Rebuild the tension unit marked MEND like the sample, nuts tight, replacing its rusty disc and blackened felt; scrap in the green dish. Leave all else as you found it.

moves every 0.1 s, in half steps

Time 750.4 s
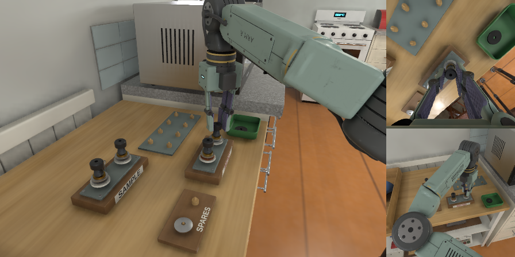C529 R516572387500600500597500526024e557531309

R500500500500616500500
R500500500500616500500e497504501
R500500500500616500500e502494501
R500502500500614500500
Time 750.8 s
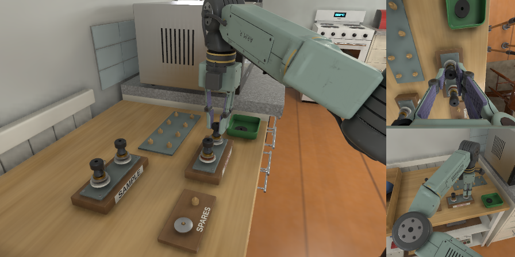C529 R516572387500600500585500447024e557530309

R499502502500614500500e499500502
R499502502500616500500e503494499
R499502502500616500500
R500502500500616500500e503496499
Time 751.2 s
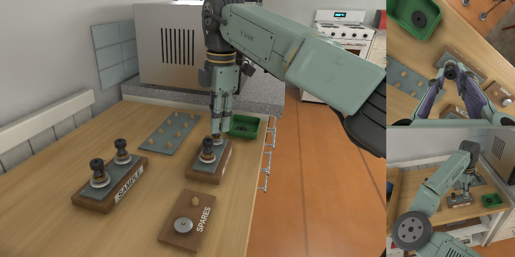C529 R516572387500600500521500402024e557530309

R500502500500616500500
R500502500500616500500e496512500
R499502502500616500500
R502502501500610500500
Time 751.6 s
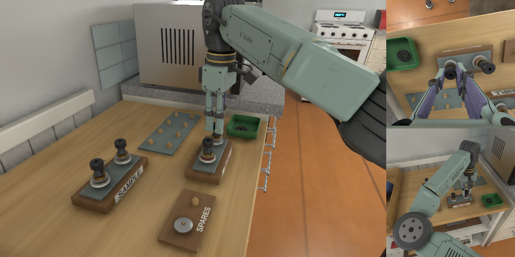C529 R516572387500600500444500417024e556532309

R502502501500572500500
hold
hold
hold
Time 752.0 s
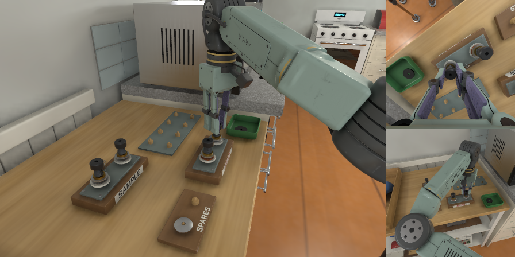C529 R516572387500600500421500439024e556535309

R501502503500454500510
R499502502500408500508
R500500500500384500500
R500498500502386501500e513468496
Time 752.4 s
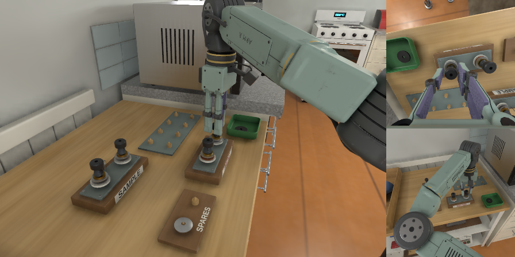C529 R516572387500600499460499409034e557531309

R500498500502382501500
R500500500500382500500
R498500499500384500500
R498500499500386500500
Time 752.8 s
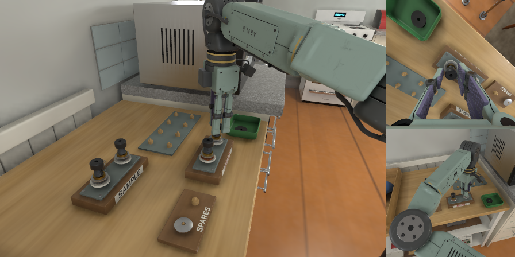C529 R516572387500600500540500408032e559524309

R501500498500382500500e512476499
R500500500502382501500e505490498
R500500500502382501500e503496499
R500500500500386500500e500502500
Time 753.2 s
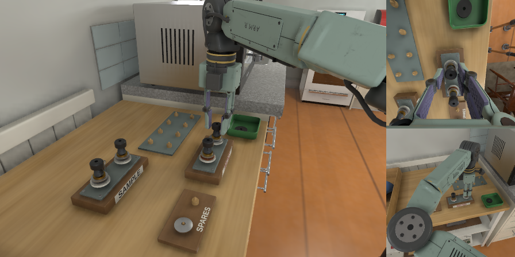C529 R516572387500600500595500468032e561521309

R500500500500386500500e500500500
R500500500500386500500e496508498
R500500500500382500500
R500500500500382500500e498506499
